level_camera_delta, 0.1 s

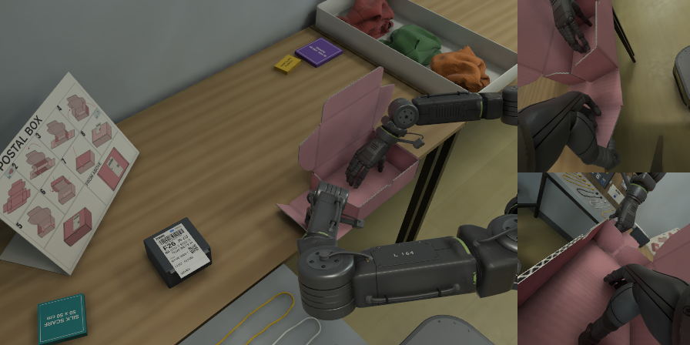R 310 1063 948, -2 100 -1, -80 -2 -60, 81, tips 13 -11 103, 18 88 105, 3 92 105, -10 90 102, -23 87 86. L 156 1053 731, -18 94 -30, -18 -33 -93, 27, tips 14 -13 90, 13 -69 93, 5 -36 62, -8 -34 56, -18 -33 50. Base. Camera 1076, 1 74 67, 100 -1 0

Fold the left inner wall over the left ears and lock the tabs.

R501507499501499497500t499500500i500501500m504497502r500500500l500501500 L505478508515501494499t500498498i500501500m500500501r500500499l500500501 B500500500
